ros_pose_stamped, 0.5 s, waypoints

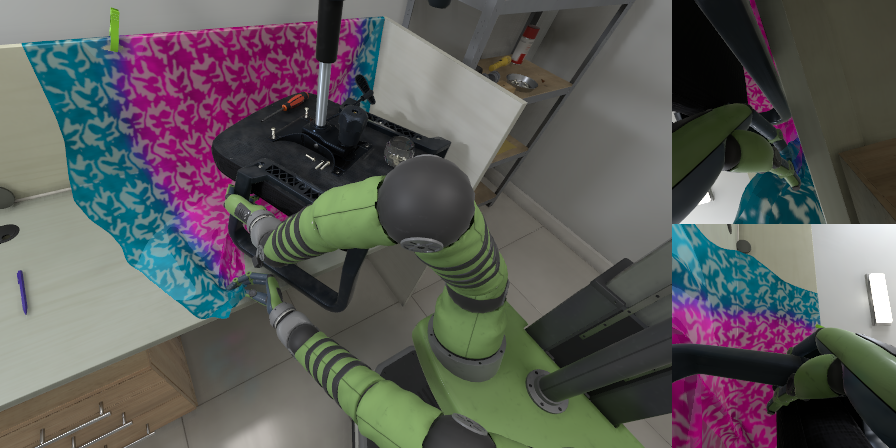R 382 -723 178, -47 -77 -44, 70 -62 35, 5, tips 18 29 149, 24 53 141, 6 47 139. L 504 -565 31, 75 -63 -21, 62 77 -14, 0, tips 18 -30 147, 23 -45 144, 8 -40 143. Camera 537 -124 785, -39 -52 -76, -87 49 11
right_pose: {position: {x: 0.3822, y: -0.7226, z: 0.1781}, orientation: {x: 0.806, y: 0.262, z: -0.402, w: 0.346}}
right_gripper: {position: 0.0054}
right_thumb: {thumb_x: 0.0182, thumb_y: 0.0293, thumb_z: 0.1487}
right_index: {index_x: 0.0235, index_y: 0.0526, index_z: 0.1407}
right_middle: {middle_x: 0.0062, middle_y: 0.0468, middle_z: 0.1393}
left_pose: {position: {x: 0.5036, y: -0.5647, z: 0.0312}, orientation: {x: 0.215, y: 0.748, z: -0.257, w: 0.573}}
left_gripper: {position: 0.0000}
left_thumb: {thumb_x: 0.0184, thumb_y: -0.0295, thumb_z: 0.1470}
left_index: {index_x: 0.0228, index_y: -0.0447, index_z: 0.1435}
left_middle: {middle_x: 0.0080, middle_y: -0.0398, middle_z: 0.1429}

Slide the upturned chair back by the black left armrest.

right_pose: {position: {x: 0.3812, y: -0.7242, z: 0.2011}, orientation: {x: 0.816, y: 0.253, z: -0.386, w: 0.348}}
right_gripper: {position: 0.0000}
right_thumb: {thumb_x: 0.0169, thumb_y: 0.0567, thumb_z: 0.1434}
right_index: {index_x: 0.0201, index_y: 0.0371, index_z: 0.1347}
right_middle: {middle_x: 0.0057, middle_y: 0.0446, middle_z: 0.1383}
left_pose: {position: {x: 0.5371, y: -0.5531, z: 0.0320}, orientation: {x: 0.203, y: 0.749, z: -0.241, w: 0.583}}
left_thumb: {thumb_x: 0.0183, thumb_y: -0.0675, thumb_z: 0.1400}
left_index: {index_x: 0.0172, index_y: -0.0241, index_z: 0.1321}
left_middle: {middle_x: 0.0048, middle_y: -0.0290, middle_z: 0.1367}
